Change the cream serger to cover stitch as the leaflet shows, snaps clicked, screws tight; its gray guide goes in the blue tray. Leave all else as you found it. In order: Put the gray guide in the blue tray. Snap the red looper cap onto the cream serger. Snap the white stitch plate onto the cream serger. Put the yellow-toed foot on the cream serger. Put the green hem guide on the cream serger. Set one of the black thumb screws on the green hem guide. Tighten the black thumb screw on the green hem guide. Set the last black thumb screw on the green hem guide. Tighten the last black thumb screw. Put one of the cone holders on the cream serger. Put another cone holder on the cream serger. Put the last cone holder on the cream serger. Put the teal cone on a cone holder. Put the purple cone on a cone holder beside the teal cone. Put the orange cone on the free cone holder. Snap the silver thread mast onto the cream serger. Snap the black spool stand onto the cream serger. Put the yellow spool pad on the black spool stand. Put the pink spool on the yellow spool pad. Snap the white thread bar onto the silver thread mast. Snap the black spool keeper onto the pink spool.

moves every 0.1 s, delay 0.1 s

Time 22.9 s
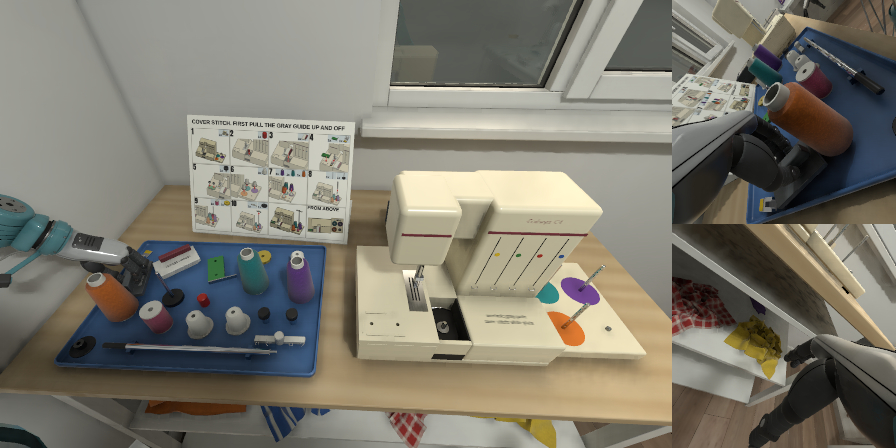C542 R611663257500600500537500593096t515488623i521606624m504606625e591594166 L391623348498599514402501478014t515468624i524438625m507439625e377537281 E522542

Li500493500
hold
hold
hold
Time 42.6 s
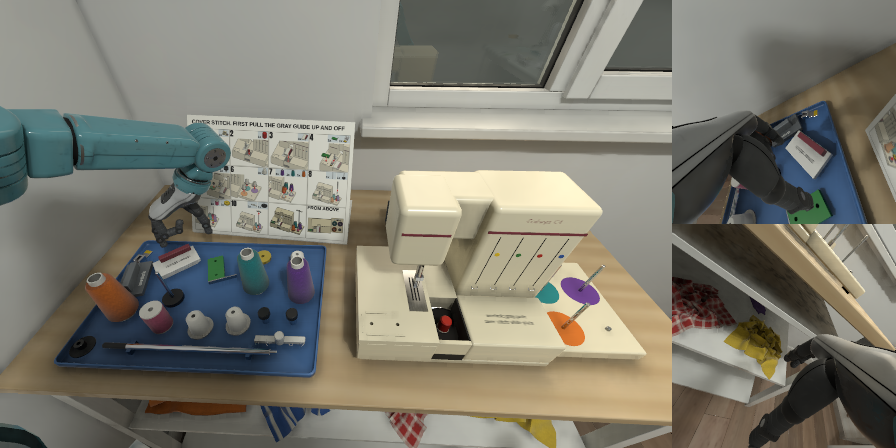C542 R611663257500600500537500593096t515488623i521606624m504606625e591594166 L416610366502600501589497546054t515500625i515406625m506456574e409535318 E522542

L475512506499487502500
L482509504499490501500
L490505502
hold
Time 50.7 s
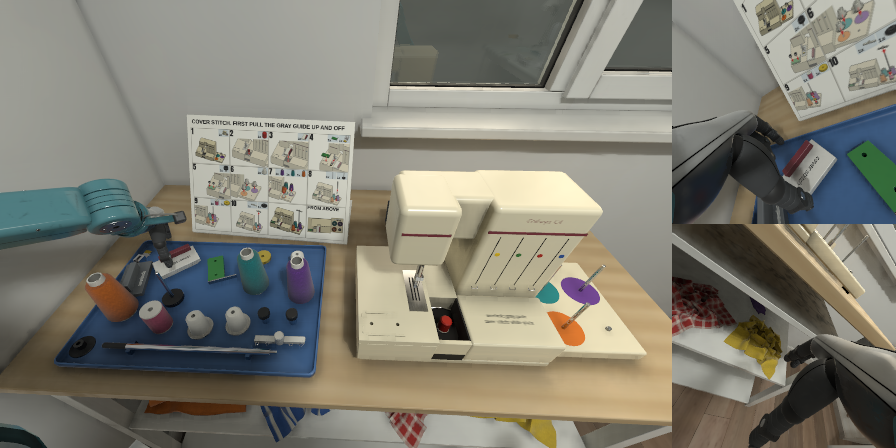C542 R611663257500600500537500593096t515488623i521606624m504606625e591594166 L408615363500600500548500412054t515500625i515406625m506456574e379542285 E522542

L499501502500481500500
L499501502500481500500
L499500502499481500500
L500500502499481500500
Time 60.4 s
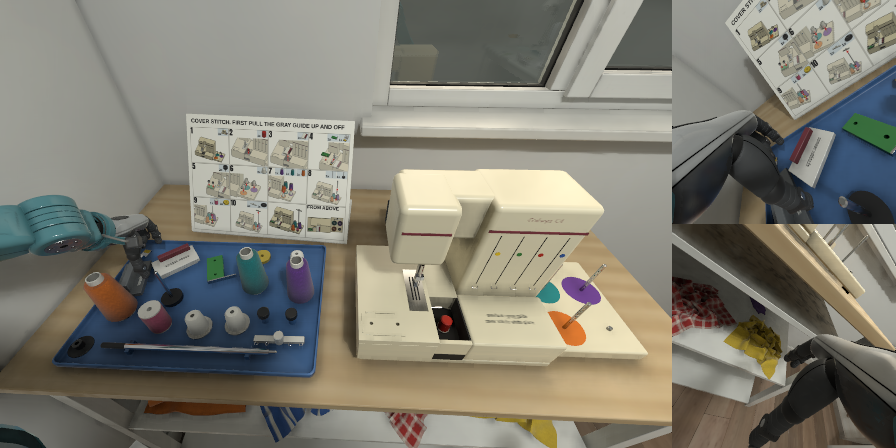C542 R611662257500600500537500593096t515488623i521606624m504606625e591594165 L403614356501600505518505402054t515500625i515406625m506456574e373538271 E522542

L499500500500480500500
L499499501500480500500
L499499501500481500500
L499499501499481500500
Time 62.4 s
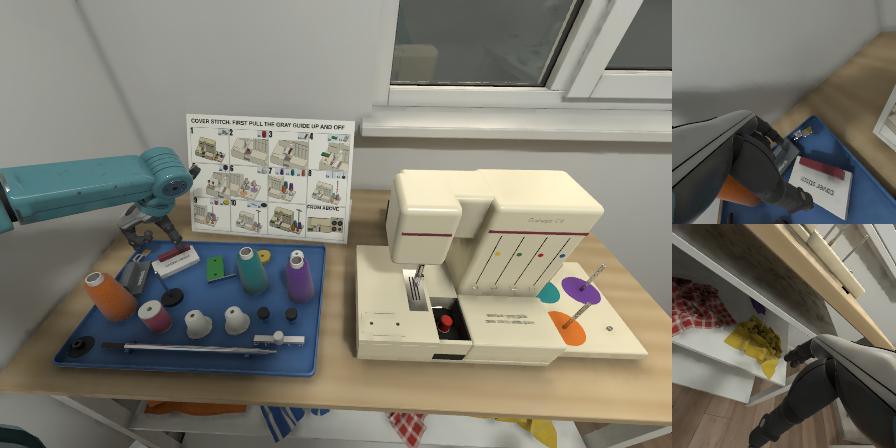C542 R611662257500600500537500593096t515488623i521606624m504606625e591594165 L404613362500600501600499504054t515500625i515406625m506456574e391546302 E522542

L502501506500481500500
L502502506499481500500
L502502506499481500500
L502502506500482500500
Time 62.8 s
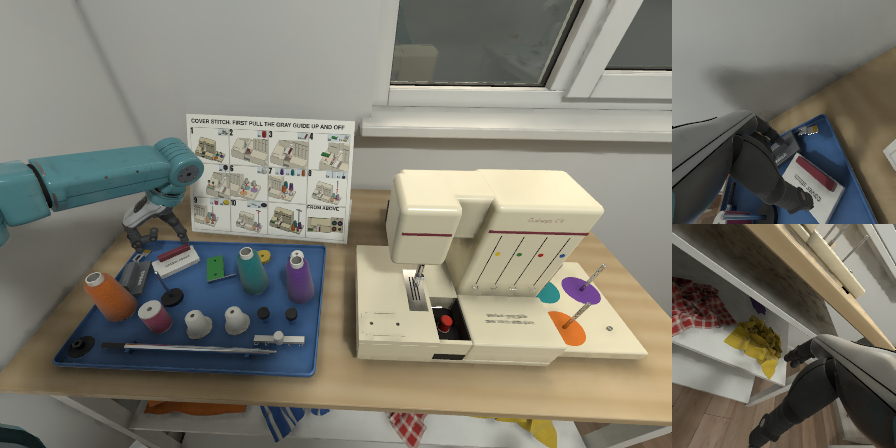C542 R611662257500600500537500593096t515488623i521606624m504606625e591594165 L405613365500600501593499536054t515500625i515406625m506456574e399547310 E522542

L502502506500482500500
L502502506499482500500
L502502505499486501500
L501501504500490501500
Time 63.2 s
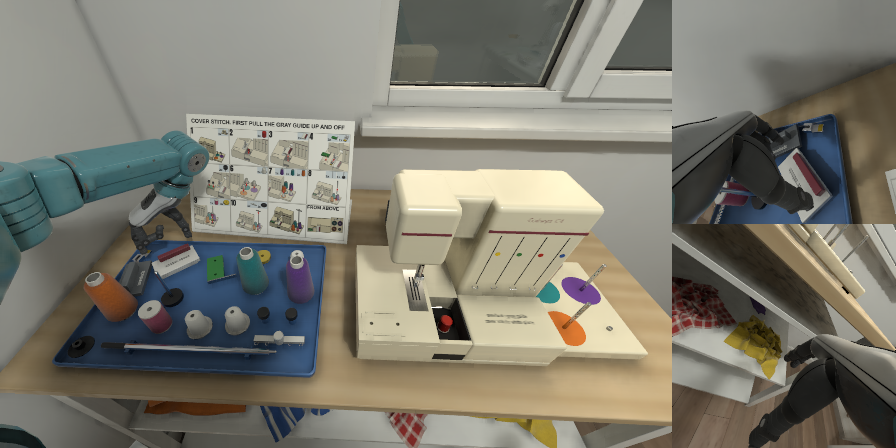C542 R611662257500600500537500593096t515488623i521606624m504606625e591594165 L406614367500600500582500558054t515500625i515406625m506456574e406549315 E522542

L500501502
L500500501500498500500
hold
hold
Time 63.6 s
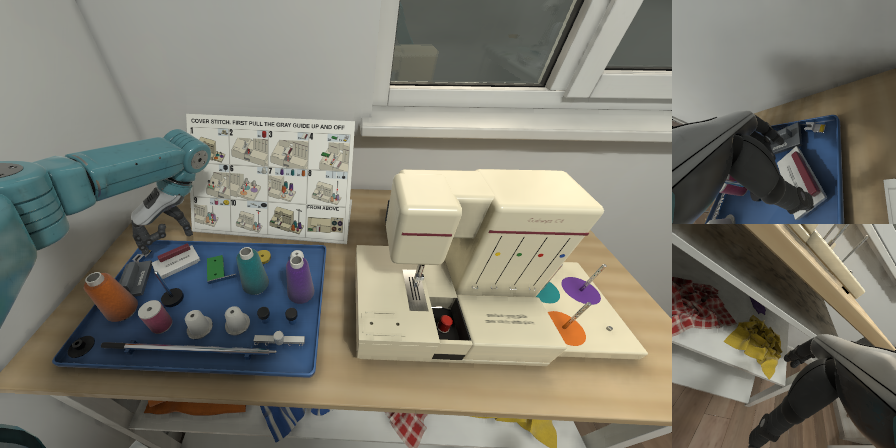C542 R611662257500600500537500593096t515488623i521606624m504606625e591594165 L406614367500600500578500562054t515500625i515406625m506456574e408550316 E522542

L500510500
L500519500
L500521500500500499500
L500517501
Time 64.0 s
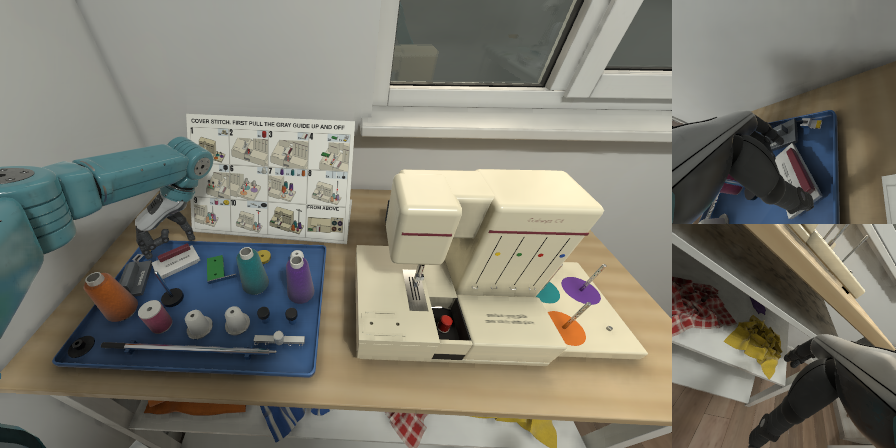C542 R611662257500600500537500593096t515488623i521606624m504606625e591594165 L406619368500600500578500562054t515500625i515406625m506456574e409552316 E522542

L500510500
hold
hold
Lt500498500i500502500
Lt500496500i500504500
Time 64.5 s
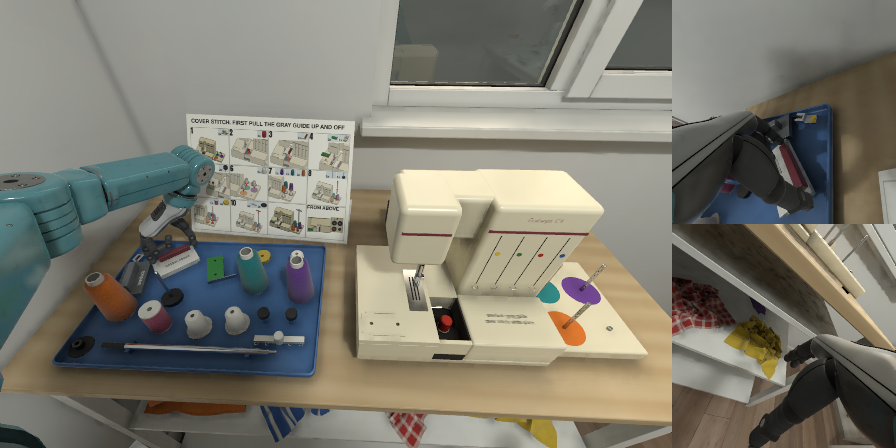C542 R611662257500600500537500593096t515488623i521606624m504606625e591594165 L406623368500600500578500562049t515497625i515409625m506456574e410554317 E522542

Li500504500
Lt500496500i500505500
Lt500496500i500505500
Li500505500
Lt500501500i501500500
Lt500489500i501512500m500500499
Lt501476498i502524498m500500497
Lt502465495i503533495
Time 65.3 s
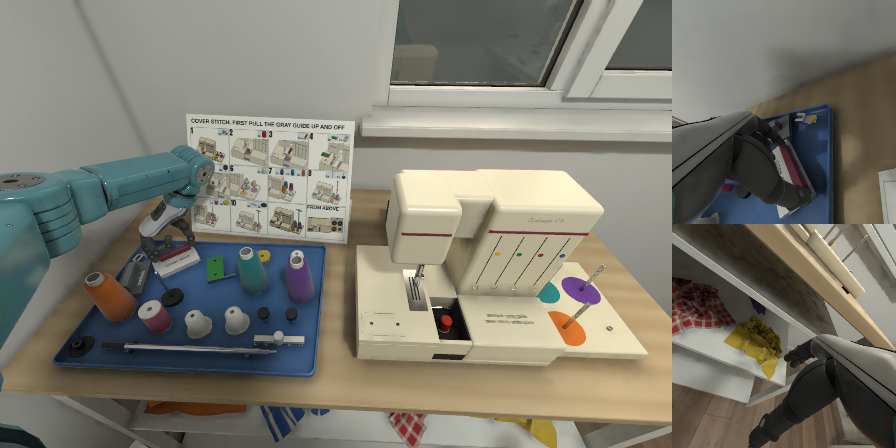C542 R611662257500600500537500593096t515488623i521606624m504606625e591594165 L406623368500600500578500562044t515494625i515414626m506456573e410554317 E522542

Lm500500497
Lt503465494i503534493m500500497
Lm500500497
Lm500500497
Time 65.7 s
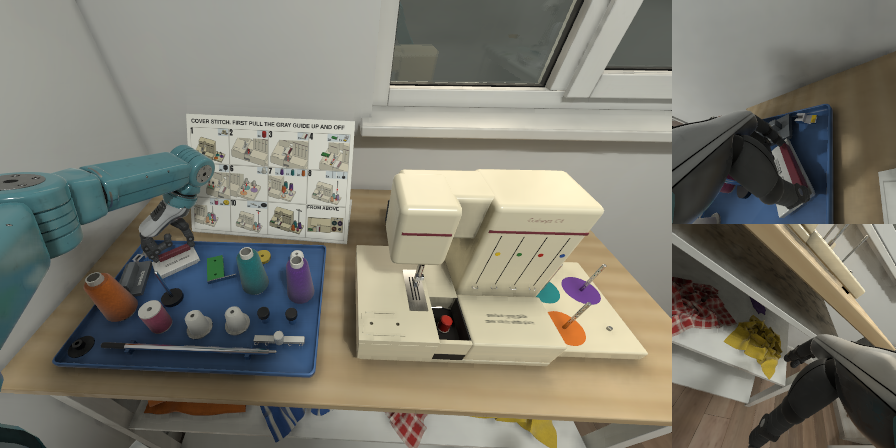C542 R611662257500600500537500593096t515488623i521606624m504606625e591594165 L406623368500600500578500562042t515493625i516414626m506456570e410554317 E522542

Lm500500497
L500498500
L500486500m500500497e496490500
L502473499500501500500
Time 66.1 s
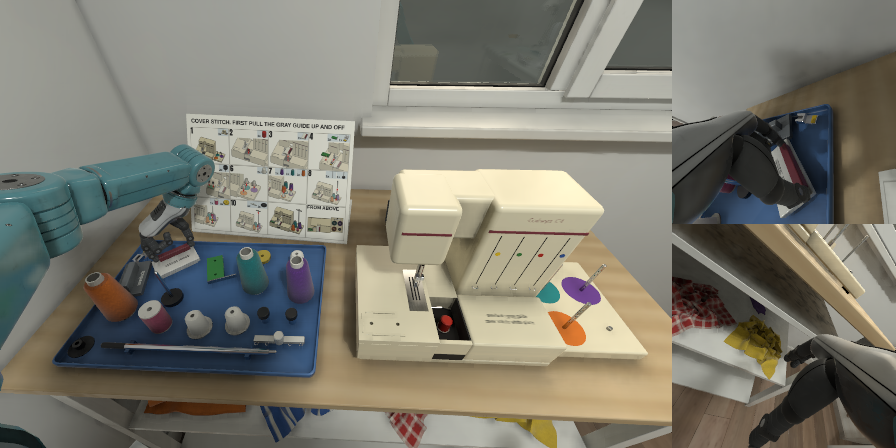C542 R611662257500600500537500593096t515488623i521606624m504606625e591594165 L406621368500600500578500562042t515493625i515414625m506456566e410552317 E522542

L511465495500506500500
L523463490500512500500m500499498
L532461486499516501500e489480494
L536460484499519501500e494470498
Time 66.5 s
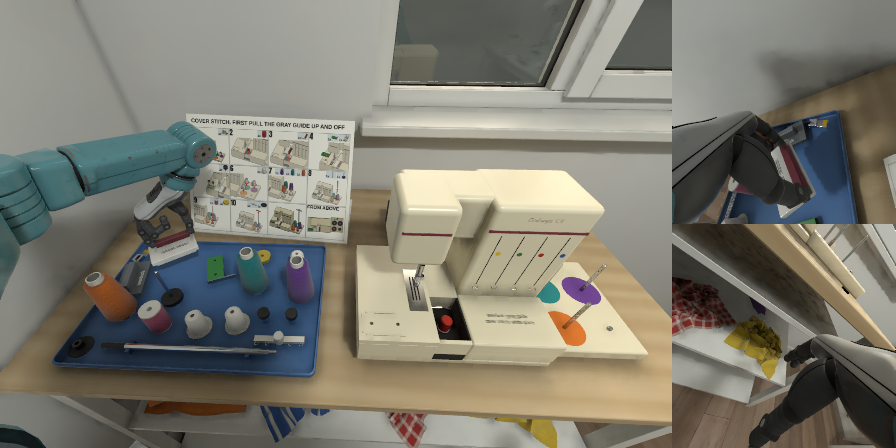C542 R611662257500600500537500593096t515488623i521606624m504606625e591594165 L415605364500600500587500549043t515493625i515415625m506456563e404545314 E522542

L538460483498519500500e500462500
L538460482498519500500e504462501
L538460482498519500500e508461502
L539462482498519500500e511463500
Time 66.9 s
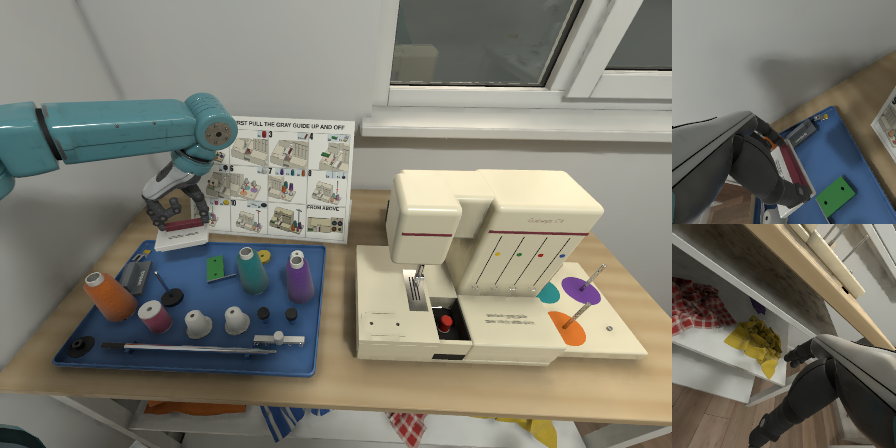C542 R611662256500600500537500593096t515488623i521606624m504606625e591594165 L431588356499600499597501522043t515493625i515415625m506455563e405529314 E522542

L540464482499520500500e515465501
L542469480499520500500e519468502
L543474479499520500500e522468501
L544477478499519500500e526464499
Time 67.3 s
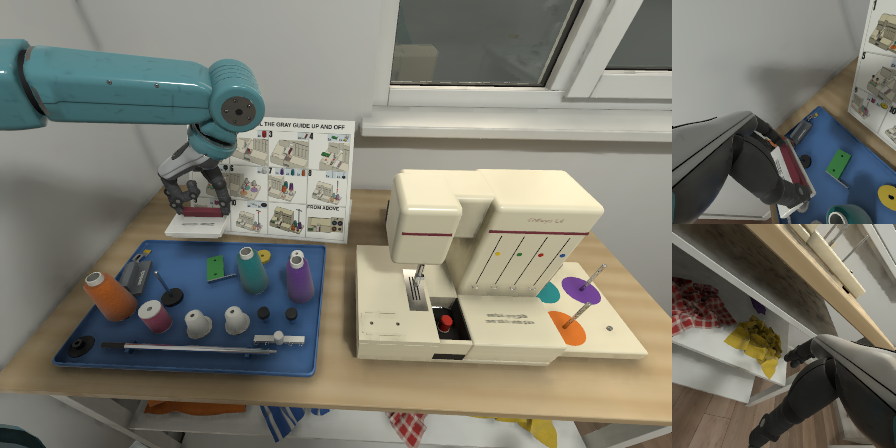C542 R611662256500600500537500593096t515488623i521606624m504606625e591594165 L448574348498600499600502493043t515493625i515415625m506455563e412514314 E522542

L545481476499519499500e528468499
L547485476499520499500e528481503
L548490475499520499500e528490506
L548494475499519498500e531492506
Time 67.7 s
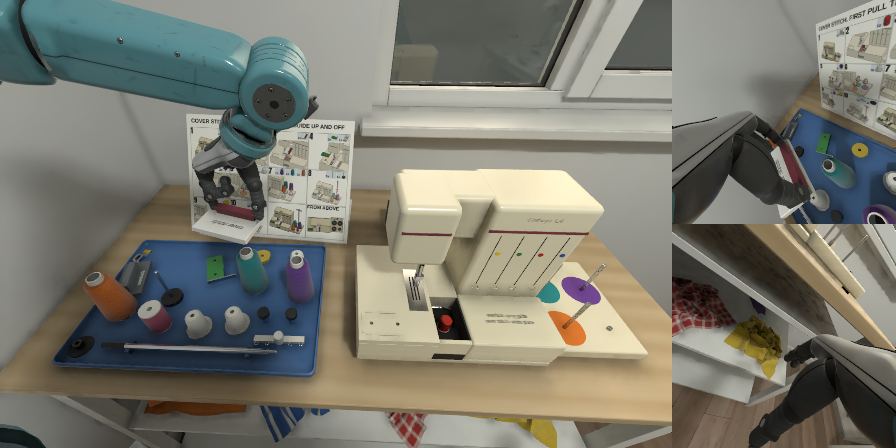C542 R611662257500600500537500593096t515488623i521606624m504606625e591594165 L466568339498600499595502468043t515493625i515415625m506455563e421506315 E522542

L549497473499519498500e535490504
L550500473499520498500e538491503
L551503473499519498500e540492502
L550506473499518497500
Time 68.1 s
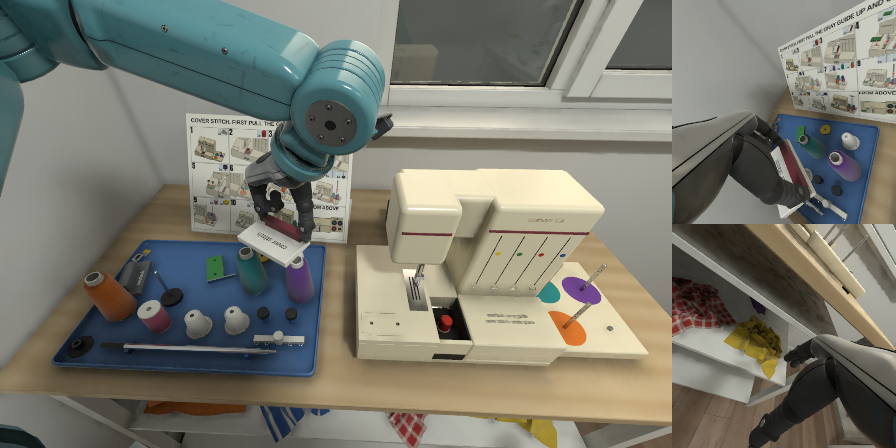C542 R611662256500600500538500593096t515488623i521606624m504606625e591594165 L489568326500600499580499439043t515493625i515415625m506455563e441501317 E522542

L550509473499518497500
L550511473499518498500
L550512474499519498500
L550512475498519498500
